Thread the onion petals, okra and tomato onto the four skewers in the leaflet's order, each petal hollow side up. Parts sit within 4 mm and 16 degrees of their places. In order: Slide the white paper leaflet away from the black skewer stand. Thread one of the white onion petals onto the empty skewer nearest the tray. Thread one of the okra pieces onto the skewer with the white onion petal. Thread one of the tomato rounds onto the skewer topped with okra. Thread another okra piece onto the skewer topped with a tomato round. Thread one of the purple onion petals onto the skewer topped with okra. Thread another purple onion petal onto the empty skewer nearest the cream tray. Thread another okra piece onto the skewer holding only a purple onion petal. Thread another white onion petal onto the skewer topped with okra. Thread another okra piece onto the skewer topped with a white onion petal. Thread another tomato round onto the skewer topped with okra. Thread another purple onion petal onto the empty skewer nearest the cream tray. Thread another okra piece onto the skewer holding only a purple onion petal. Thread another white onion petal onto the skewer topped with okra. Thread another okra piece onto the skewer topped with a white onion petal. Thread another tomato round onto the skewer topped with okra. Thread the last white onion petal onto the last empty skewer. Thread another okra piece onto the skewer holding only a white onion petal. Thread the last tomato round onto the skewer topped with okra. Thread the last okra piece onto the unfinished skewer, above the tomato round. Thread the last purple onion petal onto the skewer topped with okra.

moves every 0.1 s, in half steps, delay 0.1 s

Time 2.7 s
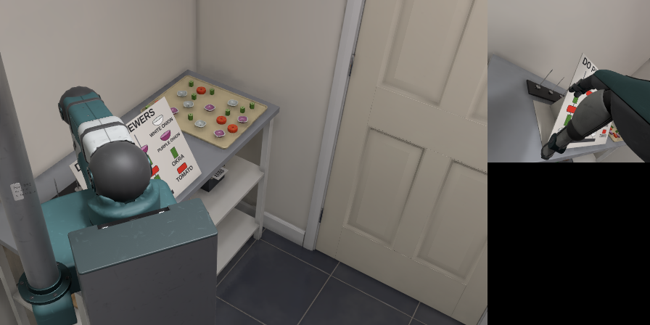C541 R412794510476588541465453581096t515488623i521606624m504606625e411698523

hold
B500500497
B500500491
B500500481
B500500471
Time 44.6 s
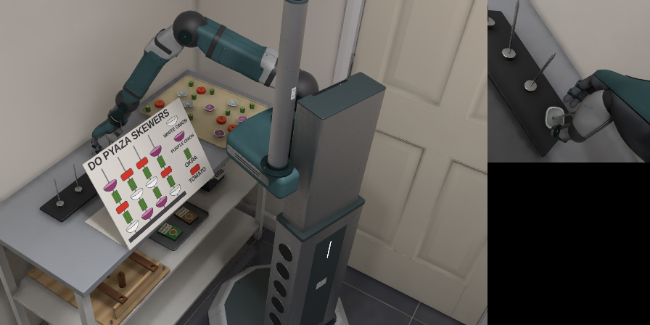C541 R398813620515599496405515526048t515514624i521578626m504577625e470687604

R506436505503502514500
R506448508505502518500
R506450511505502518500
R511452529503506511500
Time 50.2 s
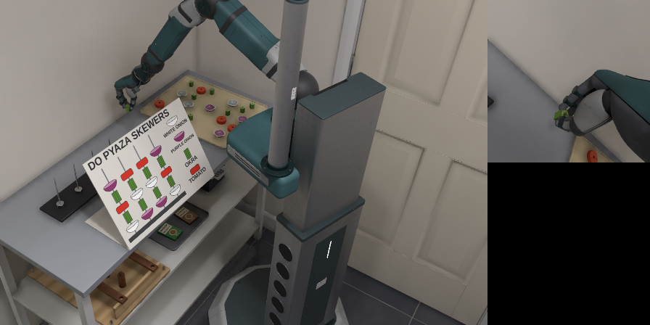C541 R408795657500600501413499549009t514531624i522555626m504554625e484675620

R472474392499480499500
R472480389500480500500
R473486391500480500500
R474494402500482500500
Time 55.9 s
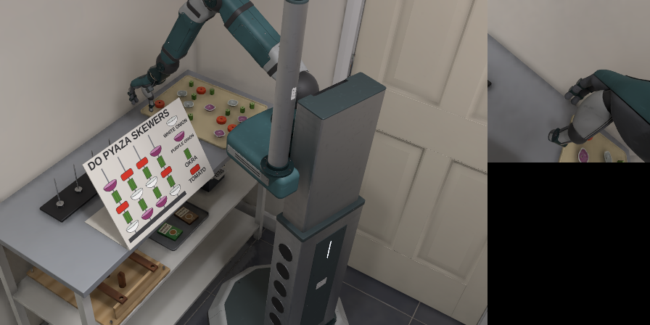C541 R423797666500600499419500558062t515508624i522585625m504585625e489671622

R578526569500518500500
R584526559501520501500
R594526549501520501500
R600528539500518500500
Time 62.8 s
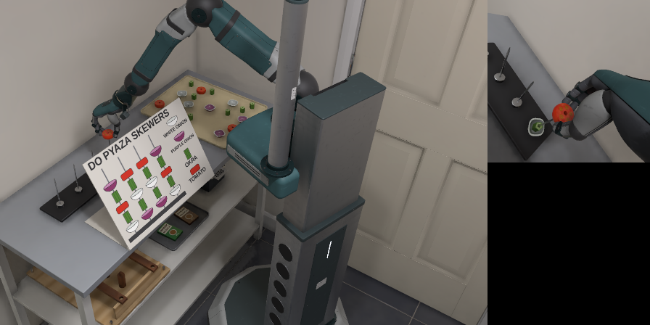C541 R399795619500600500403500526033t515521624i521569626m504569625e479671602

R500518500
R500522500498500496500
R497528500497500489500
R496532502495500482500
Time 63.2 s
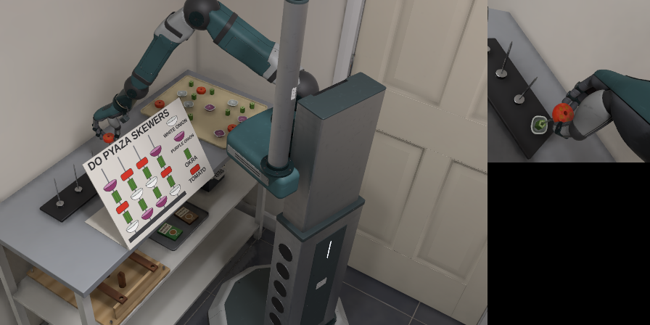C541 R399799619502600499404503526033t515521624i521569626m504569625e477674602

R496536502495500479500
R497538500497500486500
R499540501498500493500
R499540501
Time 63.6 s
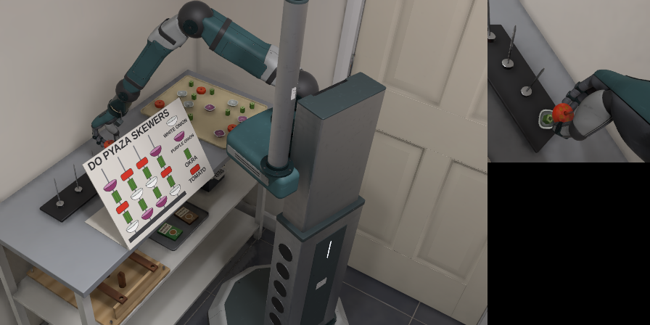C541 R399807619514599496405515526033t515521624i521569626m504568625e473681603

R500538500
R500532500500500500500
R500528500
R500520500
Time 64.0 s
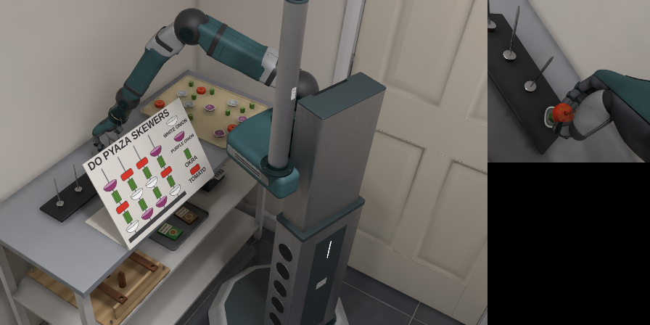C541 R398814619515599496405516526033t515521624i521569626m504568625e470687604

R500514500
hold
hold
hold
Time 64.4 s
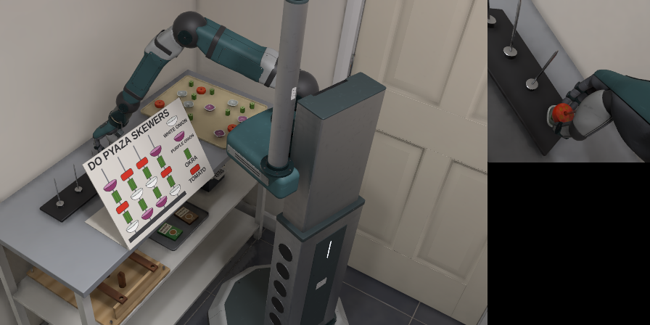C541 R398817619515599496405516526033t515521624i521568626m504568625e469689604

Rt500505499i500497499m500499500
R500498500t500499500i500499500m500499500
R500496500t500498500i500502500m500502500
R500494500t500496500i500504500m500505500
R501482501t500495500i500509500m500509500
R501464501m500507500
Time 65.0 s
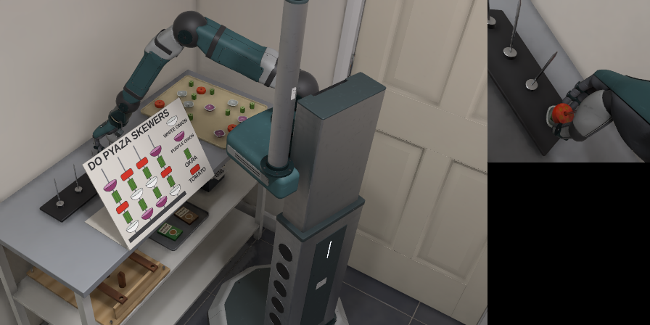C541 R398816619515599496405516526037t515518624i521571626m504570625e470689604

R501436501502500507500t501499500i500505500
R504414501505500515500i500501500
R509408511505502521500
R516418523506506520500t500501500
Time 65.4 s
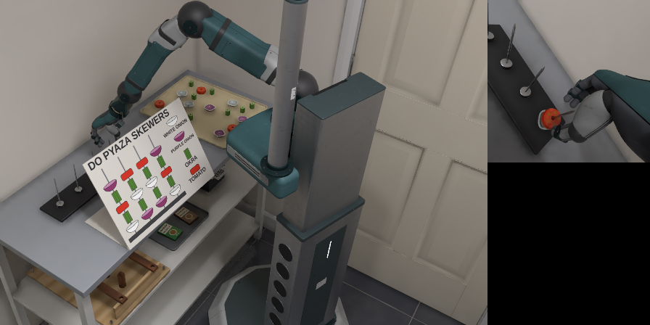C541 R398804620510600498404510526047t515515624i521578626m504577625e474679603

R524442544503510511500
R532464565502514504500
R538486585500518500500
R545504596500520500500
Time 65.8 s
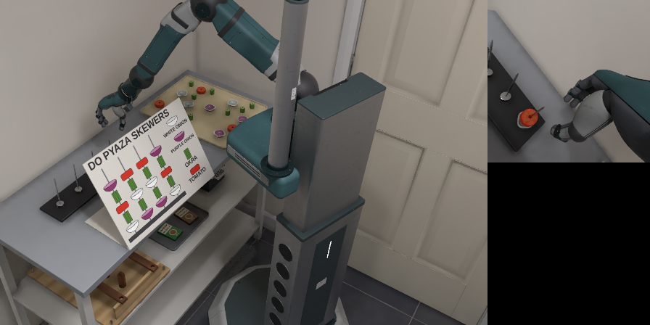C541 R403791628500600500405500532046t515516624i521578626m504577625e482668605

R548516602500520500500
R549522603501520499500
R550528601500520500500
R556532598500522500500
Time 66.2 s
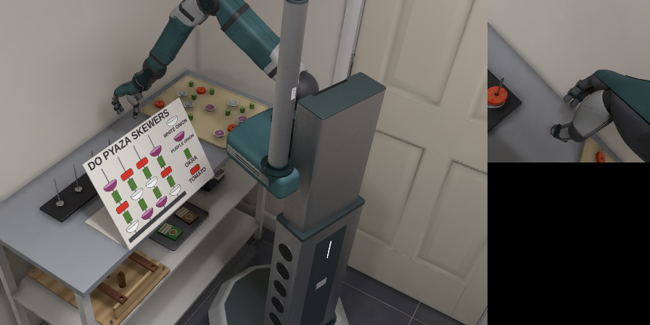C541 R412793648500600500411500546046t515516624i521578626m504577625e486669614

R564534592500522500500
R571534585500520500500
R581534575501520499500
R589532569500520500500
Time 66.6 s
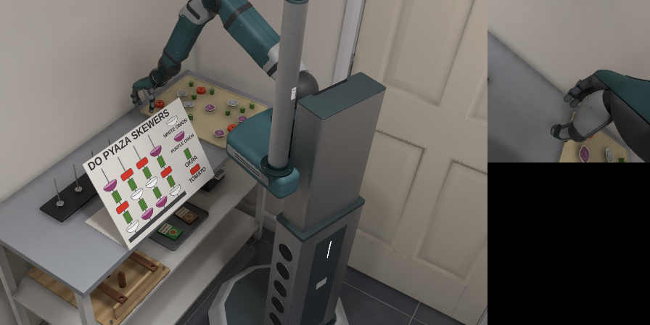C541 R425800667500600500419500559046t515516624i521578626m504577625e489673625

R593532562500520500500
R594534557500520500500
R597538555500520500500
R592542553500520500500
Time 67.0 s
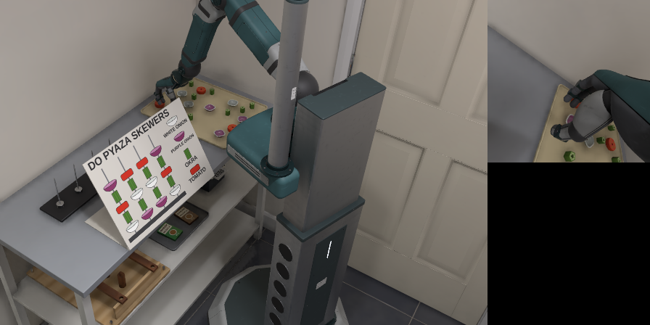C541 R443807679500600500429500571046t515516624i521578626m504577625e494676634

R580544549500518500500
R564544543500514500500
R544536532501510499500
R526524522500506500500
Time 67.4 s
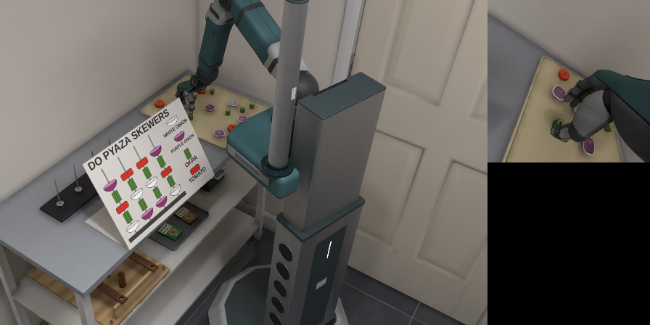C541 R459816689500600500439500579046t515516624i521578626m504577625e499681643

R512512511
hold
hold
hold
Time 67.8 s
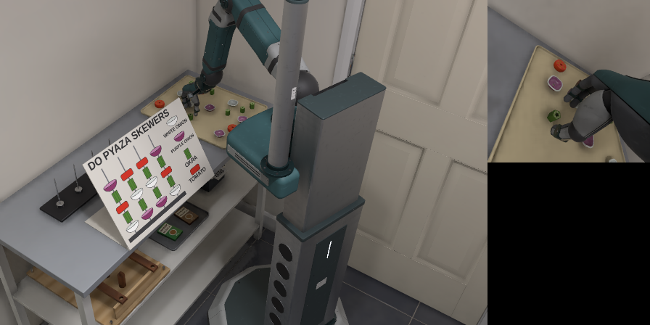C541 R462820692500600500441500581046t515516624i521578626m504577625e500684646

R500506503t500505500i500494500m500495500
R499516504
R496524504i500494500m500495500
R497526503t500504500i500494500m500495500
R497524503t500504500i500494500m500495500
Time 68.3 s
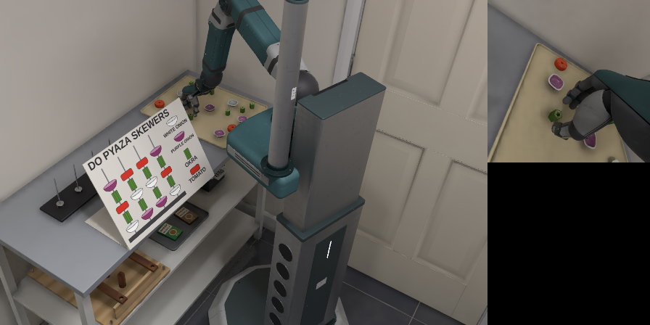C541 R462822692500600500441500581037t515520624i521572626m504573625e500687647

R499520501i500494500m500495500
R500514500t500504500i500494500m500495500
R500508500t500504500i500494500m500495500
Rt500504500i500494500m500495500
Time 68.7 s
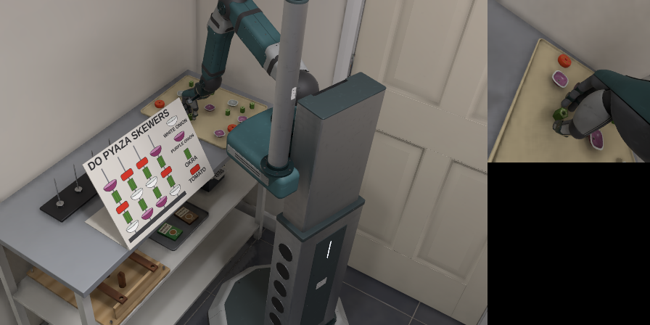C541 R462827693500600500441500581027t515524624i521565626m504567625e499691648

Rt500504500i500494500m500495500
Rt500505500i500494500m500495500
Rt500505500i500493500m500495500
Rt500502500i500496499m500495500
